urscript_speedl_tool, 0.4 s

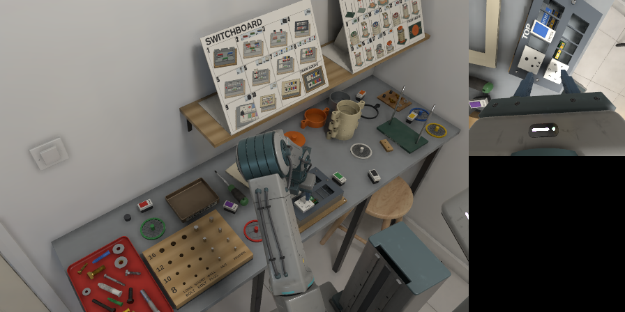R 219 1074 809, 18 97 14, 91 -11 -40, 56. Base. Camera 1182, 0 74 68, 100 0 0

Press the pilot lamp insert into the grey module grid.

speedl(in_tool([-0.165, -0.016, -0.005, 0.19, -0.18, -1.08]), a=5)
rq_move(125)
set_base([0.000, 0.000, 0.000])
